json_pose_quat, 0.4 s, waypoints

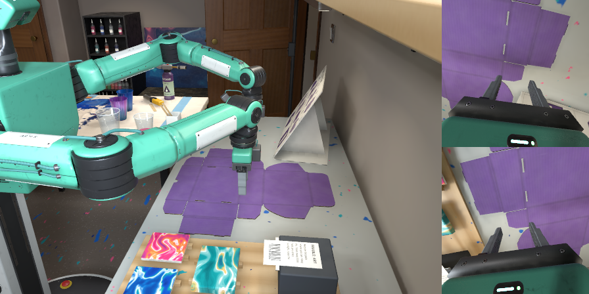R 689 -22 100, 1 6 -100, 0 100 6, 60. L 691 298 99, -1 -7 -100, 0 100 -7, 60. Base. Camera 748 -879 598, -12 90 -41, 99 13 -2
{"right": {"position": [0.689, -0.022, 0.100], "rotation": [0.003, 0.001, 0.999, 0.032], "gripper": 0.060}, "left": {"position": [0.691, 0.298, 0.099], "rotation": [0.003, -0.003, -0.999, 0.034], "gripper": 0.060}, "base": [0.000, 0.000, 0.000]}

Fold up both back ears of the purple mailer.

{"right": {"position": [0.690, -0.023, 0.044]}, "left": {"position": [0.691, 0.298, 0.045]}}
